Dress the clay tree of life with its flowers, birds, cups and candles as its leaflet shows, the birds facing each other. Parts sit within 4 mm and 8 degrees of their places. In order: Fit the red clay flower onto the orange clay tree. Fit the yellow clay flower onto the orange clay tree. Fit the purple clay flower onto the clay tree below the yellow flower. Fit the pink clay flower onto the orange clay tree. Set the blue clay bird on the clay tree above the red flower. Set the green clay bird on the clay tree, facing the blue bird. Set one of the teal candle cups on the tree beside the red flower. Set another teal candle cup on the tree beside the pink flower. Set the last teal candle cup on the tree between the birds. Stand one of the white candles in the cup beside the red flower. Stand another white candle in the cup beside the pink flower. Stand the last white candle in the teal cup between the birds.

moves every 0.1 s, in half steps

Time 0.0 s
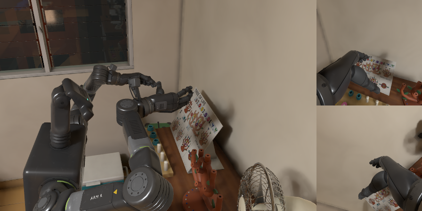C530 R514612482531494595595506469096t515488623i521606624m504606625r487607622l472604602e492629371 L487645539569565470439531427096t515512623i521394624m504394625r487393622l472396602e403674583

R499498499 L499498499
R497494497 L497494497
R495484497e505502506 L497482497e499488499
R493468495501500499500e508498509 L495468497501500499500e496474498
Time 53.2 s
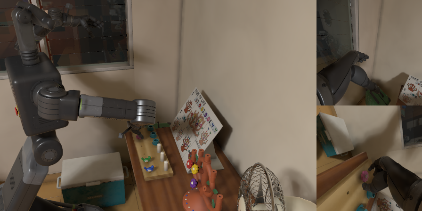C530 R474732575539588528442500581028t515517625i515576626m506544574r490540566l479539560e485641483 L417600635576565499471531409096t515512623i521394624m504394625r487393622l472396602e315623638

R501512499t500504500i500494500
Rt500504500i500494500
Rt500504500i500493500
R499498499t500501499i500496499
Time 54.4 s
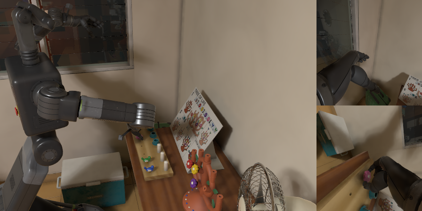C530 R474734575540587528443500582021t515521624i515570626m507544568r491540560l479539555e484643482 L417600635576565499471531409096t515512623i521394624m504394625r487393622l472396602e315623638

R500470497m500500497r500501497l500501498
R502452496
R505442490m500500497l500501498
R512440468501502499500m500501498r499501498
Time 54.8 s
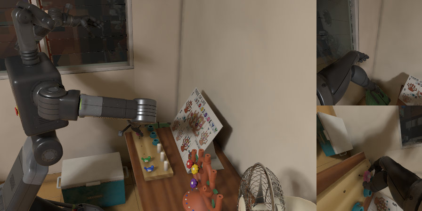C530 R474726574540587528443500582021t515520624i515569625m507544565r491541558l479540552e486637481 L417600635576565499471531409096t515512623i521394624m504394625r487393622l472396602e315623638

R521440436504508496500
R527444410510516494500
R531454396516522491500m500500499r500502499l500501499
R534464393521528487500
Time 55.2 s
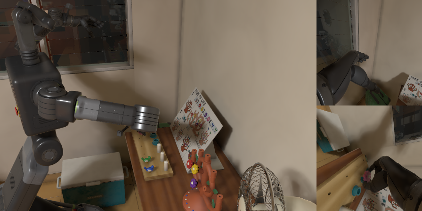C530 R478716562544585529449498586022t515520624i515569625m507545563r490541556l479541552e487636458 L417600635576565499471531409096t515512623i521394624m504394625r487393622l472396602e315623638

R533470396522530486500e451554351
R531474403524532484500e441546370
R530478410524532484500e435540384
R528482414524532484500
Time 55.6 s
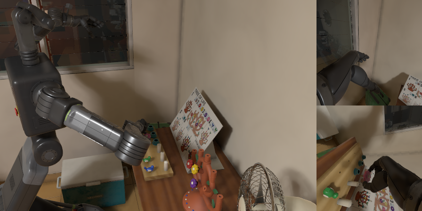C530 R485709541558575531467488593022t515520624i515569625m507545563r490543556l478542551e476645431 L417600634576565499471531409096t515512623i521394624m504394625r487393622l472396602e315623638

R528486417522532486500
R528486417522532486500
R526486421521532484500
R527488422522532483500
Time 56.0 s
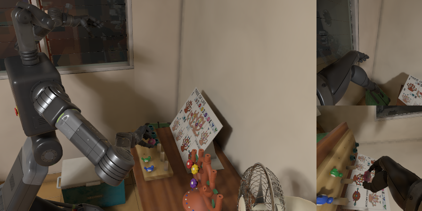C530 R492705523573563526488474596022t515520624i515569625m507545563r490543556l478542551e464648415 L417600634576565499471531410096t515512623i521394624m504394625r487393622l472396602e315623638

R527488425524532484500
R527488425524532484500e474490470
R527488425524532484500e480488478
R527488428524532484500
